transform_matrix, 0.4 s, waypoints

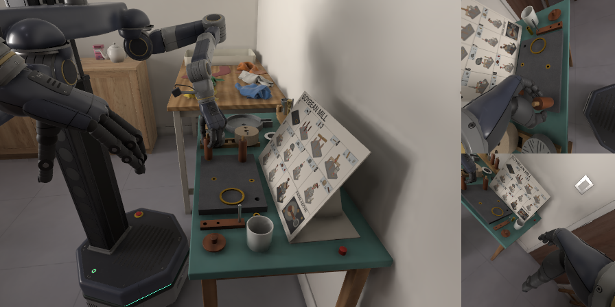R 440 -510 1094, 0 0 -100, 82 57 0, 96, tips 15 -12 123, 21 106 124, 4 106 125, -13 107 122, -28 104 102. L 401 46 844, -23 16 -96, -79 55 28, 32, tips 15 -23 124, 23 -70 125, 6 -71 125, -10 -41 62, -21 -40 57. Base. Camera 707 -766 1301, -23 83 -51, 97 26 -1
right matrix: -0.574 0.819 -0.001 0.440 0.819 0.574 -0.002 -0.510 -0.001 -0.001 -1.000 1.094; gripper: 0.096; thumb: 0.015 -0.012 0.123; index: 0.021 0.106 0.124; middle: 0.004 0.106 0.125; ring: -0.013 0.107 0.122; little: -0.028 0.104 0.102
left matrix: -0.568 -0.789 -0.232 0.401 -0.823 0.545 0.159 0.046 0.001 0.282 -0.959 0.844; gripper: 0.032; thumb: 0.015 -0.023 0.124; index: 0.023 -0.070 0.125; middle: 0.006 -0.071 0.125; ring: -0.010 -0.041 0.062; little: -0.021 -0.040 0.057
base: 0.000 0.000 0.000

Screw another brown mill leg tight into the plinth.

right matrix: -0.575 0.818 -0.001 0.440 0.818 0.575 -0.003 -0.510 -0.002 -0.002 -1.000 1.094
left matrix: 0.282 -0.922 -0.264 0.401 -0.959 -0.271 -0.076 0.045 -0.002 0.275 -0.961 0.845
